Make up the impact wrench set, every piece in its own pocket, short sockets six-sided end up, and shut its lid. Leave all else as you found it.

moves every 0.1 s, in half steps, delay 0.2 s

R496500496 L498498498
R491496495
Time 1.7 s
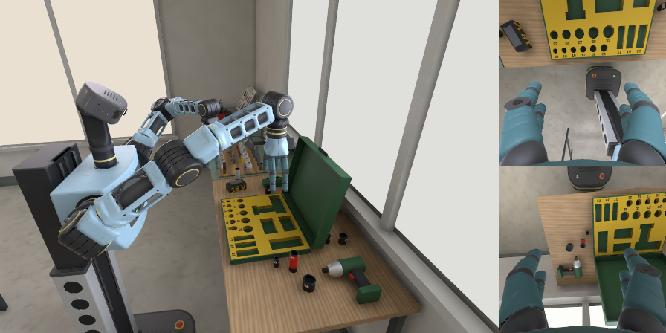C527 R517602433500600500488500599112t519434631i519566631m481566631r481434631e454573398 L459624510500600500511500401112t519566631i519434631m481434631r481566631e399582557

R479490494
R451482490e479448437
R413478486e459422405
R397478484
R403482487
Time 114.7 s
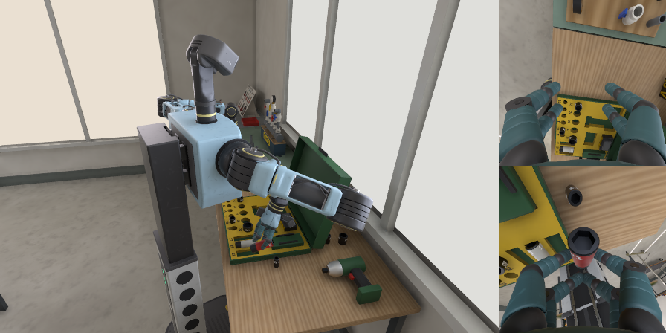C527 R502676445451585483504483402025t519480630i519521631m481505626r481495626e559603389 L475645585500600500595500532061t518539631i519461631m481461631r481539631e401581567

R455538521539484545500
R472554513
R485562504513496514500
R494550501506498505500
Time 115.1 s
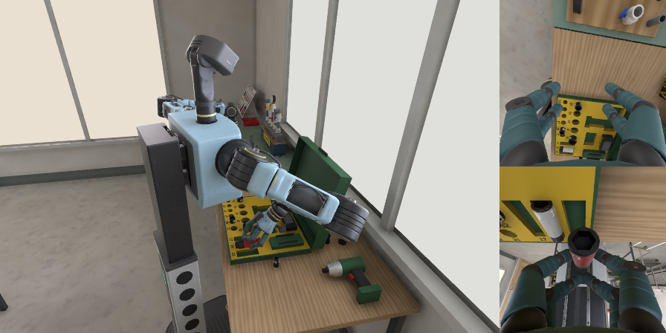C527 R494680449430571493517508402025t519480630i519521631m481505626r481495626e556610387 L475645585500600500595499532061t518539631i519461631m481461631r481539631e401581567

hold
R498512498
hold
hold
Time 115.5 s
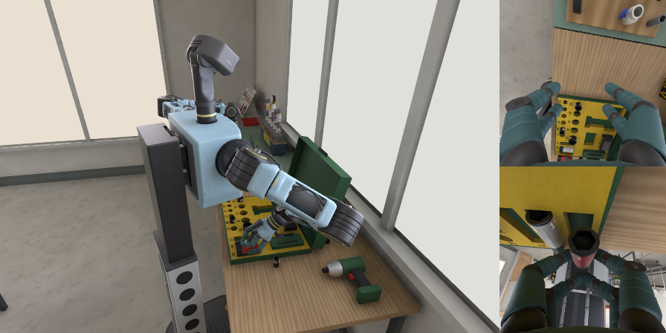C527 R493687450429570494518510402025t519480630i519521631m481505626r481495626e555613389 L475645585500600500595500532061t518539631i519461631m481461631r481539631e401581567

hold
R503504506500498502500
R505508513499496506500
R505506513
R503504508
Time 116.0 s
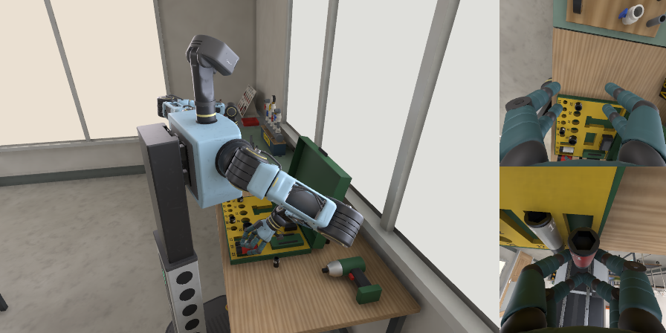C527 R493687450428570494518510402025t519480630i519521631m481505626r481495626e555614390 L475645585500600500595500532061t518539631i519461631m481461631r481539631e401581567

hold
Rt500524490i500462478
hold
hold
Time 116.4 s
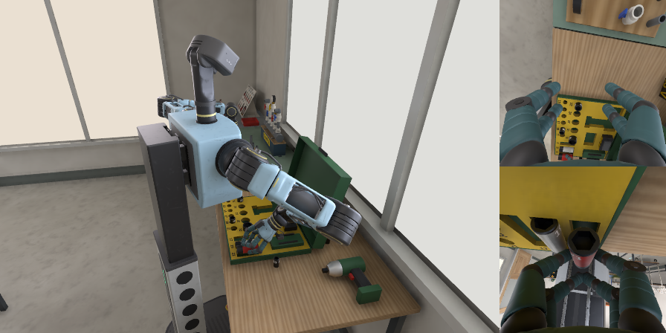C527 R494688452427568493519510402025t519480630i519521631m481505626r481495626e555615391 L475646585500600500595500532061t518539631i519461631m481461631r481539631e401581567

R498498498500498496500
R498498498503498490500
R498496498504498484500
R496496498504498480500
R496498498504500482500
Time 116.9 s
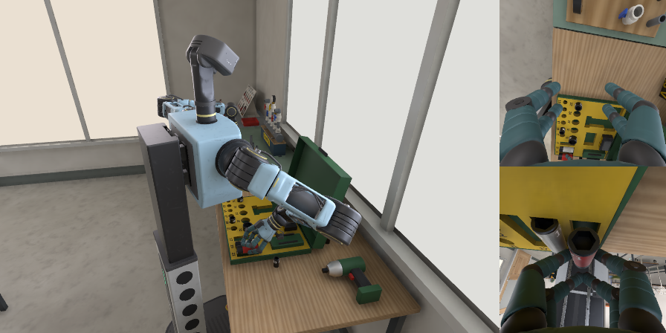C527 R494688452429570493520510403025t519480630i519521631m481505626r481495626e555614391 L475646585500600500595500532061t518539631i519461631m481461631r481539631e401581567

R496504498
R498508498
R500512498
R500512498500500498500
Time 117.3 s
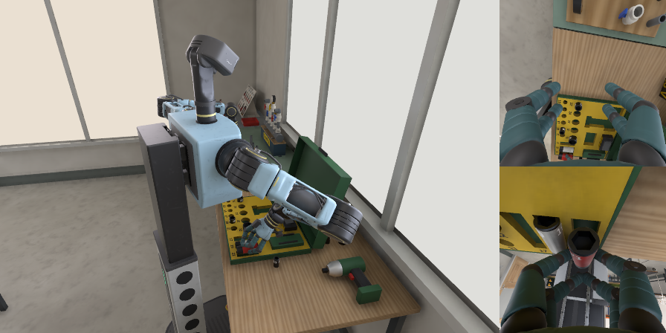C527 R493689452435576494521510403025t519480630i519521631m481505626r481495626e556613392 L475645585500600500595500532061t518539631i519461631m481461631r481539631e401581567

R496508498
R494502497
R492498497
R492498497
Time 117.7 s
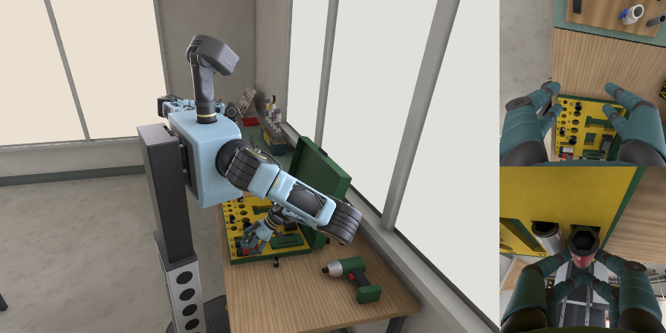C527 R493691452436576494521510403025t519480630i519521631m481505626r481495626e555614392 L475645585500600500595500532061t518539631i519461631m481461631r481539631e401581567

R492498497
hold
hold
R500498498
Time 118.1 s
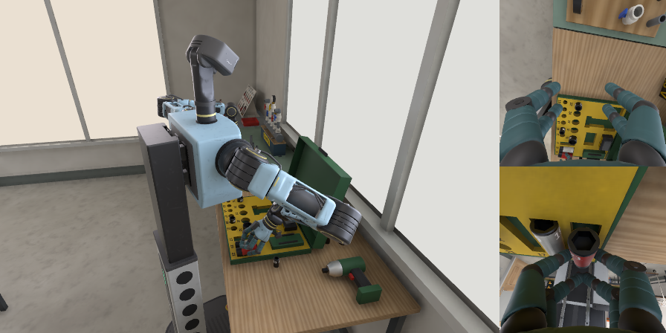C527 R492690452436576494521510403025t519480630i519521631m481505626r481495626e555614392 L475645585500600500595500532061t518539631i519461631m481461631r481539631e401581567

hold
hold
hold
hold
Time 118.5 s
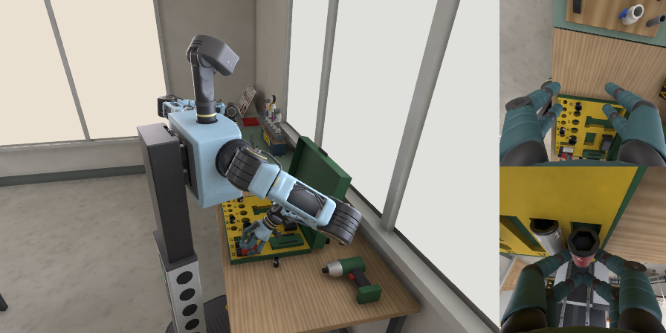C527 R492690452436576494521510403025t519480630i519521631m481505626r481495626e555614392 L475645585500600500595500532061t518539631i519461631m481461631r481539631e401581567

hold
R500500496500500502500
R502500496499498508500
R504502496496498514500
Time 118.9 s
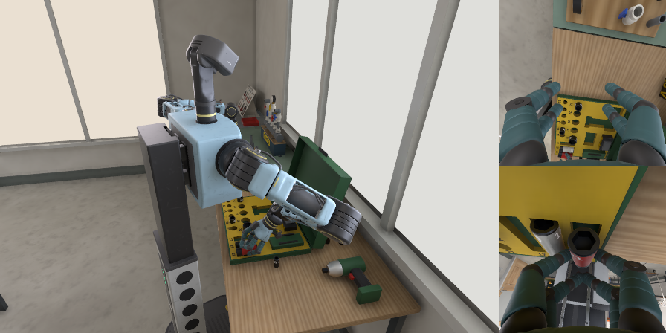C527 R492690452436576494521510403025t519480630i519521631m481505626r481495626e555614392 L475645585500600500595500532061t518539631i519461631m481461631r481539631e401581567

R506500499496498520500
R506500499496500520500
hold
hold
